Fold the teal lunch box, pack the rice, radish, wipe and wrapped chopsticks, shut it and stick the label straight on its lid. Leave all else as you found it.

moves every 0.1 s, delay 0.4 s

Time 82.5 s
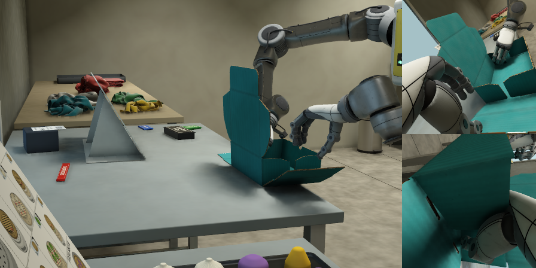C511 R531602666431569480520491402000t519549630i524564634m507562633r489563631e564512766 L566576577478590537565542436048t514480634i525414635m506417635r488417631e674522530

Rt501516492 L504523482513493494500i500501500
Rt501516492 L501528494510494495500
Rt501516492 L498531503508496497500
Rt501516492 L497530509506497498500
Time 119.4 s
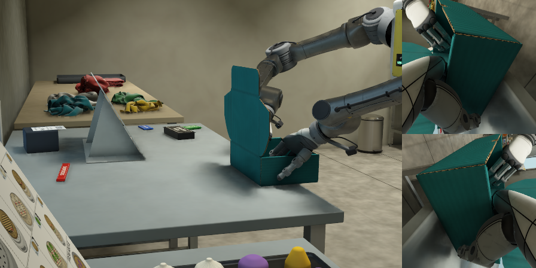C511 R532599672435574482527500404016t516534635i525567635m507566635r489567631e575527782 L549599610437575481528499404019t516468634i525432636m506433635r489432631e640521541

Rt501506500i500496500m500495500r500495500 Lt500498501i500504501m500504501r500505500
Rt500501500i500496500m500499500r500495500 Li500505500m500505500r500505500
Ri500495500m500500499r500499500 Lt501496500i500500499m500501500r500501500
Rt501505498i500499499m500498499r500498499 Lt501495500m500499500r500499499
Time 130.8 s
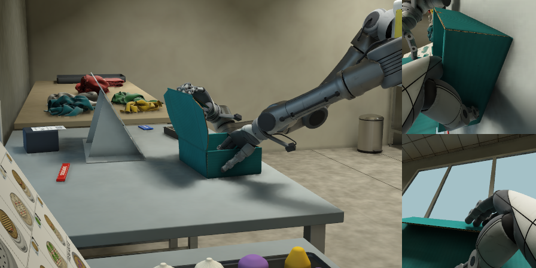C511 R488563680457520412470405492074t511505634i525594636m507597636r490606630e597575746 L513600632433572481526499404004t517459633i524439635m506439635r489439631e610522569

Rr498488500 Lt492477490
Rm500502501 Lt492477490
Lt492479491i499512495m500508496
Rr499493500 Lt493482493i499510496m500507497r500501500
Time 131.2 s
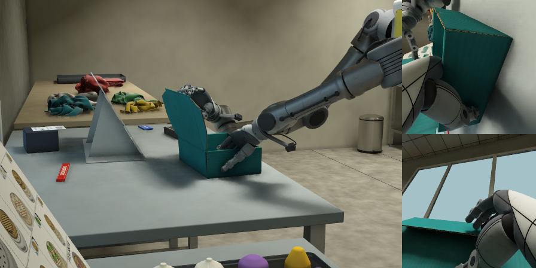C511 R489563680457521412470405492074t511505634i525597636m506594634r490596632e598575747 L513600632433572481526499404004t517459633i524439635m506439635r489439631e610521569

R501498500501500497500r499494500 L503501501500501501500t495488496i499507498m500505498
R507489502502500493500r499495500 L503500501t498496498i499502499m500502499
R515478504503500490500r499496500 L503499500500500501500t500500499i499500500m499500500r500500499
R523466506503500488500r499498500 L503498501499500501500t500500499i500499500m500499500r500499500
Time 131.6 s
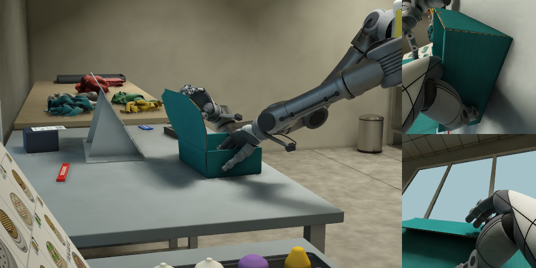C511 R489563680457521412470405492075t511506634i525597636m506596635r489594631e598575747 L513600632433572481526499404004t517459633i525439635m507439635r489439631e610521569

R528458507503500487500r499500500 L504497501499500502500t500499500r500499500
R529458507502500488500r500502500 Lt500499500m500499500r500498500
R526464506502500491500r501504500 L503496501t500501500i500498500m500498500r500497500
R517477503501499495500r501505500 L503496501500500501500t499506500i500493500m500493500r500492500
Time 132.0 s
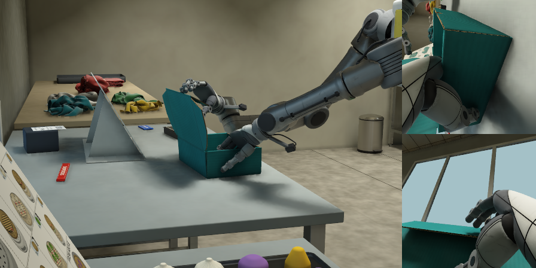C511 R494555681460530413457410489075t511506634i525597636m506596635r488590631e602575759 L513600632433571481526499403007t517461633i524437635m506438635r488439631e610521569

R508489501500499498500r501504500 L503497501t499508501i500491500m500493500r500492500
Rr500503500 L503499501500500501500i500495500
hold
Lt500501500m500499500
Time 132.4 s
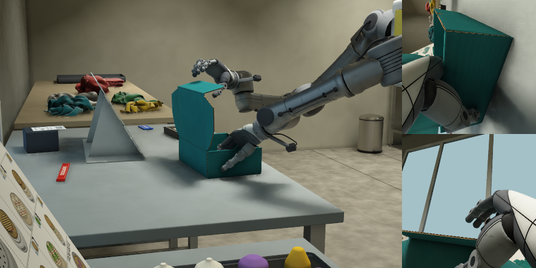C511 R504541684465538415445418486075t511506634i525597636m506596635r488594632e602566779 L513598632431570481526499403012t516463633i524434635m506435635r488435631e610520568

R502498500
hold
hold
R502499499 L504499501
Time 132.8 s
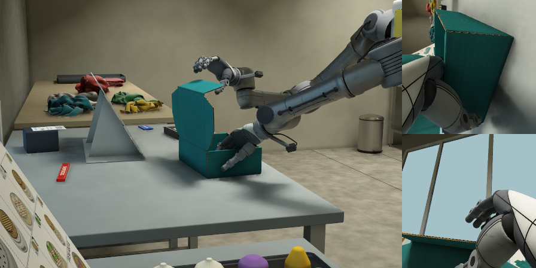C511 R504540684465538414444418486075t511506634i525597636m506596635r488597632e602566780 L513599632431570481526499403024t515469634i524429635m506430635r488429631e611521568

hold
R502498500 L504499501
hold
hold
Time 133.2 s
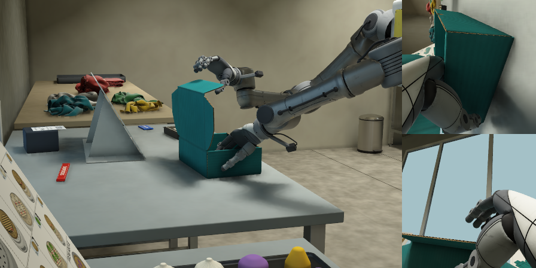C511 R505540684465538414445418486075t511506634i525597636m506596635r488597632e602566780 L513598632431570481526499403024t515469634i524429635m506430635r488429631e611521568

hold
R511497509 L511492504t500501500i501499500m500499500r500498500
R522495519501500499500m500501500 L519483506t500502500m500498500
R527494525504501498500 L525476506t499503500i500497500m500496500r500496500e514503484
R527494524506502497500t500498500i500502500m500502500r500502500 L528472505t500501500i500499500m500498500r500499500
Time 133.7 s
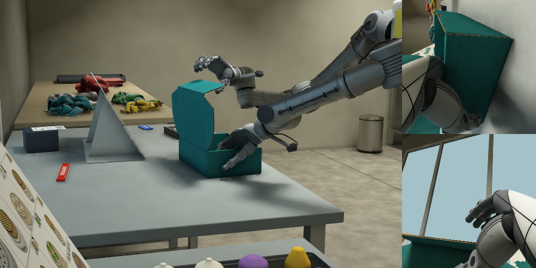C511 R505540684465538414445418486075t511506634i525597636m506596635r488597632e602566780 L513599632431570481526499403024t515469634i524429635m506430635r488429631e611522568

R523497520510503495500 L528470499502500498500t499503500i500496500m500497500r500497500
R518500515513505493500t500498500 L527469490506500497500
R516501512515505492500t500498500i500502500m500502500r500502500 L527467477510500495500m500498500e521469470
R515501510515505492500t500498500e487423533 L526467468513499493500e524460469
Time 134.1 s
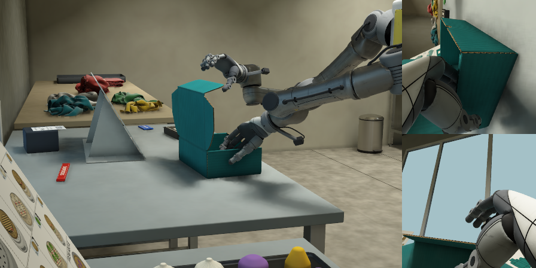C511 R513538693465542417443420484075t511506634i525597636m506597635r488597632e609559795 L521591634431569481526499403029t515472634i525427635m506427635r488426631e618524560

R512501509513505494500r500502500 L520471469512499494500
R509500508510504495500t500498500i500501500m500502500r500502500 L514478473510499495500
R507500506509502495500 L511481476509499496500
R507501505509502496500t500498500i500502500 L512482476509499496500
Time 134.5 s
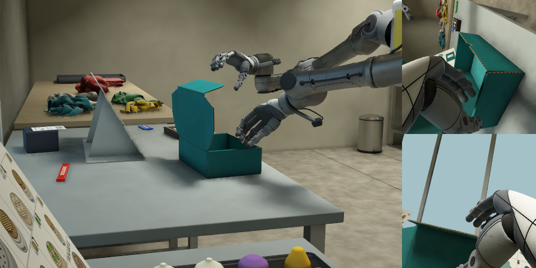C511 R521540700465561429433431474080t511503634i525599636m506599635r488600632e607531813 L533577628434575488526508404034t515474634i525424635m506424636r488424631e628513547

R508501505509503496500 L513482476509499496500
R509500506509503496500t500499500m500501500r500501500 L512481476510499497500
R508500506508503496500t500499500 L512481476509499497500
R507500506508503496500t500499500i500501500m500502500r500502500 L512482476509499496500
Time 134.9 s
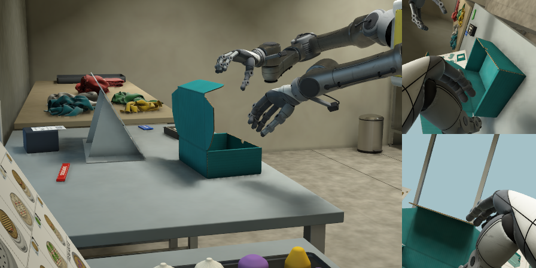C511 R524541704466573441426440468083t510501634i525601636m506601635r488602632e605512817 L539568617441580499529520406034t514474634i525424635m506424636r488424631e640512539

R507501506509503496500t500499500 L511482476509499496500
R506502506509502496500t500499500i500502500m500502500r500502500 L511483476509499496500
R505502506508502495500t500499500 L512483476509499496500
R503503506508502495500t500498500i500502500m500502500r500502500 L513481475509499496500
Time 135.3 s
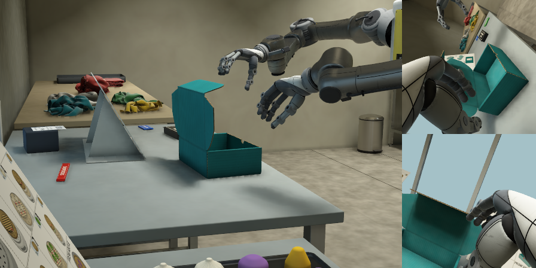C511 R528542707468582452421449465086t510500634i525602636m506602635r488603632e603499817 L545560607445583509531530410034t514474634i525424635m506424636r488424631e652517534

R496510509511500495500t500498500i500502500m500502500 L516476469511498495500
R487517512513497494500t500498500r500502500 L518473464513497495500
R482519512511496494500t500498500i500502500m500502500r500502500 L515479470510495496500
R480517510507495496500t500498500m500502500r500502500 L509487480506494497500
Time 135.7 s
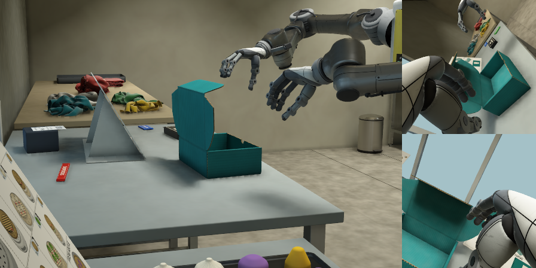C511 R530543710473589464417459462090t510498634i525604636m506604635r488605632e602492816 L550552598451585520534540415034t514474634i525424635m506424636r488424631e661518531

R479517510506495497500i500502500m500502500r500502500 L507490486504493498500
R479517510506495497500t500498500m500502500r500502500 L507490487503493499500
R480516509506495497500i499501500e483494485 L506491488502492500500
R479517508506494497500t500498500i499501500m500502500r500502500 L506493489502491500500
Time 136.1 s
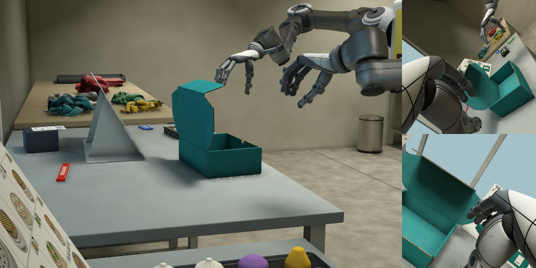C511 R524551715482596478416473453095t510495634i525607636m506606635r488607632e598489813 L557543585454584530542550424034t514474634i525424635m506424636r488424631e671515529

R478517508506494497500i500502500m500502500 L505494490501491500500
R478518510506494496500t500499500m500502500r500502500 L505495490501490500500
R473523512508493495500t500498500i500502500m500503500r500503500 L506492487501486500500
R470525512509493495500 L508489483501483500500
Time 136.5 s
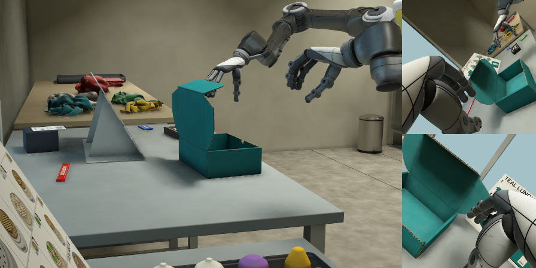C511 R514560719489598485419482444099t509493634i525609636m506609636r488609632e591487807 L559539579452583528551552432034t514474634i525424635m506424636r488424631e678512527

R476518509507494497500 L509489481501482500500
R485511506505496499500 L509489481501481501500
R494505504 L509488483501481501500
R499501503501500500500i500502499 L509488484501482500500
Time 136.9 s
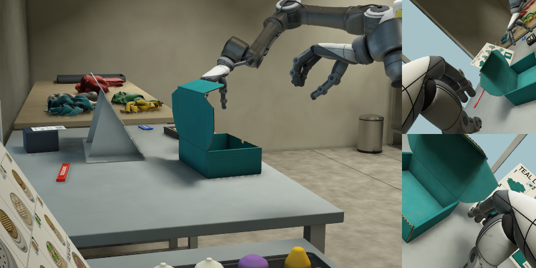C511 R503570724497600494425494434104t509491633i525611635m506612636r488612632e581483796 L561536573448583520563553443034t514474634i525424635m506424636r488424631e686504526

L508488483501482500500
L508488480501481501500
L508488479501481500500
L508490481501482499500
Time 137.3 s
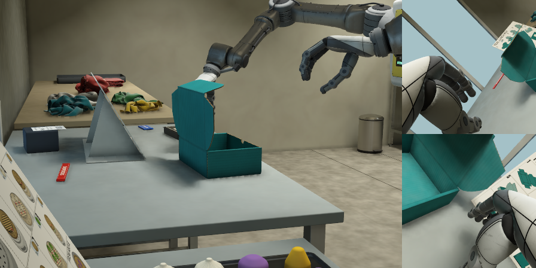C511 R497574726500600500428500430104t509490633i525610636m506612636r488613632e578482792 L564531564444583506576554464034t514474634i525424635m506424636r488424631e693488527

L507493484501484500500
L506494488500487500500
L504496494500493500500
R501499500
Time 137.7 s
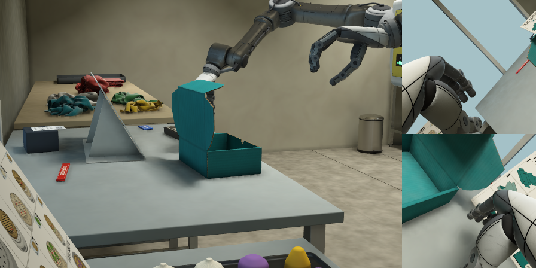C511 R497574727500600500428500431103t509490633i524607636m506612636r488613632e577482791 L567526555444582493583555489034t514474634i525424635m506424636r488424631e696474529

L500500501
L500500501499500500500
hold
hold
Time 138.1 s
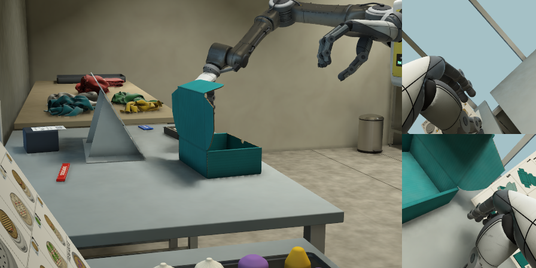C511 R497574727500600500428500431103t509490633i524607636m506612636r488613632e577482791 L569524550446583485583555502034t514474634i525424635m506424636r488424631e698473530

hold
hold
L500499501
R501500501 L499499501
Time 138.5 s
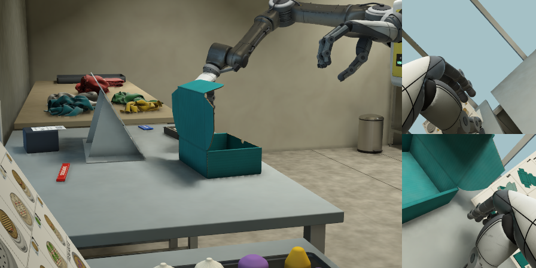C511 R497574726500600500428500431103t509490633i524607636m506612636r488613632e577482791 L569524550446582485583555502034t514474634i525424635m506424636r488424631e697473530

hold
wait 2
B502500498
B509499491
L500500500 B519498481
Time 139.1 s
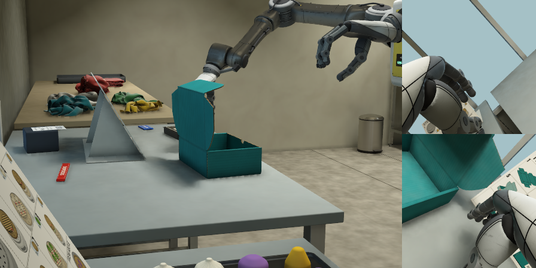C511 R497575727500600500428500431103t509490633i524607636m506612636r488613632e577482791 L568524550446583485583555502034t514474634i525424635m506424636r488424631e697473529

L497501501500500499500 B529497470
B537496461
B544495455
B548495450
B550494447
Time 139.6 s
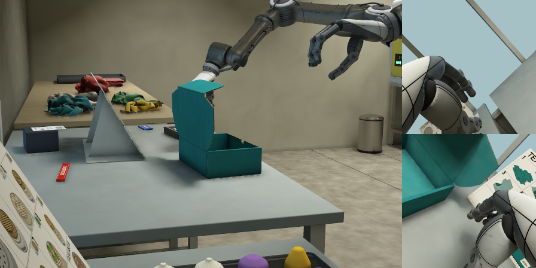C511 R494574734499600500425500434103t509490633i524607636m506612636r488613632e576483796 L558524554445582487583556498034t514474634i525424635m506424636r488424631e680473528

B549494448
B547494451
B542495456
B535496463
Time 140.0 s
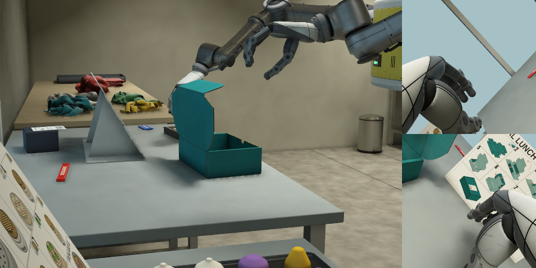C511 R483575759500600500416500445103t509490633i524607636m506612636r488613632e573482809 L520525572444583495583555487034t514474634i525424635m506424636r488424631e637473529

B527498472
L504498499 B517499482
hold
hold
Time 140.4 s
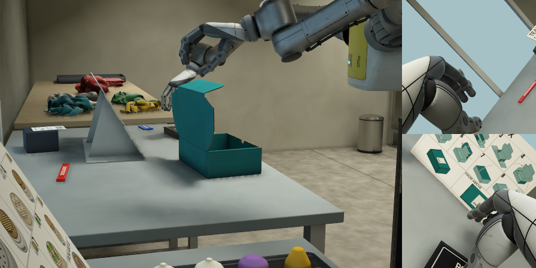C511 R476575785500600500410500457103t509490633i524607636m506612636r488613632e573482822 L486525595444583503580555475034t514474634i525424635m506424636r488424631e599473535

hold
hold
hold
hold
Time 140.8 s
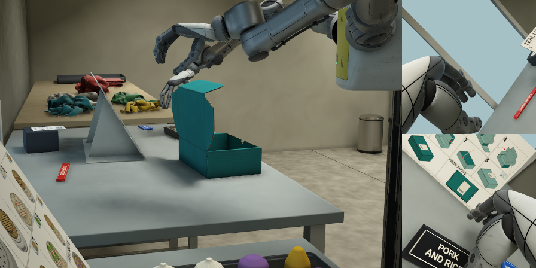C511 R475575794500600500408500461103t509490633i524607636m506612636r488613632e574482825 L477525603444583505579555471034t514474634i525424635m506424636r488424631e590473537

hold
hold
R502510500
R502523501
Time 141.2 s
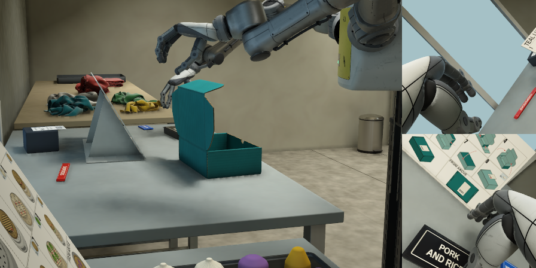C511 R475575793500600500408500461103t509490633i524607636m506612636r488613632e573482824 L477525603444583505579555471034t514474634i525424635m506424636r488424631e589473537

R502532502
R502534503500499500500 L500500501
R502532502
R502529502
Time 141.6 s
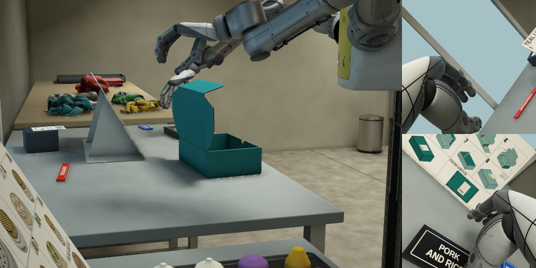C511 R475578793500600500408500461103t509490633i524607636m506612636r488613632e572485824 L478524603444583505579555472034t514474634i525424635m506424636r488424631e590473537

R502525500500500501500
R502521500
R501518500
R501515500
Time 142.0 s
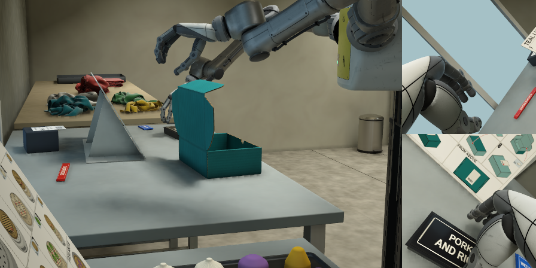C511 R475591794501600500408501461103t509490633i524607636m506612636r488613632e570492823 L477525603444583505579555471034t514474634i525424635m506424636r488424631e589473537

R501508500
hold
Ri501506498
Rt500503501i501504499m500499500r501498500
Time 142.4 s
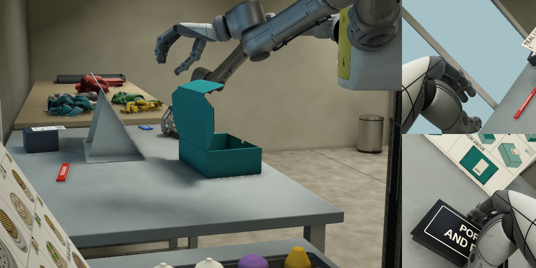C511 R475602794500600500408500460103t509490633i524607636m506612636r488613632e568501822 L477525603444583505579555471034t514474634i525424635m506424636r488424631e589473537

Rt501507501i500499500m500495500r501495500
Rt502510501i500494500m500492500r500492500
Rt502510500i500491500m500490500r500490500
Rt501509499i500491499m500489500r500490500
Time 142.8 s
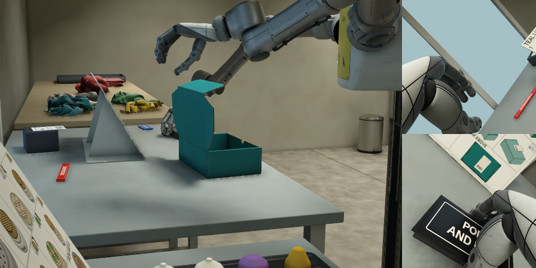C511 R475603795500600500408500461104t509491633i525610636m506612636r488613632e568502822 L477525603444583505579555471034t514474634i525424635m506424636r488424631e589473537

Rt501508500i500491500m500489500r500489500
Rt501509500i500490500m500489500r500489500
Rt501505500i500496500m500495500r500496500
Rt500499500i500502500m500500499r500501500
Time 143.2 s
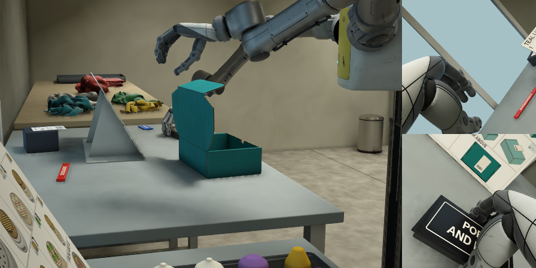C511 R475603795500600500408500461080t511504634i525600636m506601636r489601632e568502822 L477525603444583505579555471034t514474634i525424635m506424636r488424631e589473537

Rt500509500i500498500m500498499r500500499
Rt501520499i499491500m500495499r500498500
Rt502527497i499486499m500492499r500497500
Rt501525497r500496500
Rt501526496i499485499m500489499
